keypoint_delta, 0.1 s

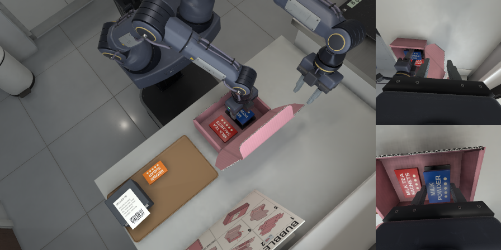R 56 996 436, -1 100 0, 78 1 63, 59. L 243 833 407, -24 95 -20, 61 0 -79, 44. Base. Camera 1051, -13 92 36, 99 14 0

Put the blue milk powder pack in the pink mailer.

R499521500505500503498499498 L500500500 B500500500
